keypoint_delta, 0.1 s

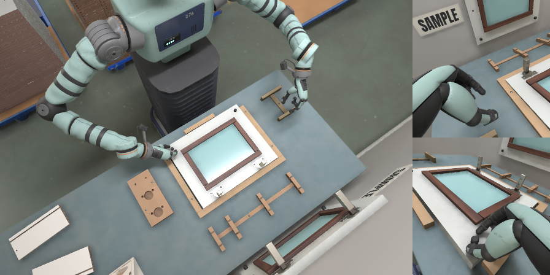R -138 995 314, 28 84 46, 85 1 -53, 11, tips 13 23 104, 13 56 105, 5 35 58. L 315 877 449, -41 87 -27, -55 0 84, 19, tips 12 -17 105, 13 -61 105, 6 -37 62. Base. Camera 1027, 0 94 34, 100 0 0

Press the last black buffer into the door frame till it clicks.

R499498501497501500504501496t500500500i500500500m500500502 L500500500t499500500i500500500m500500499 B500500500
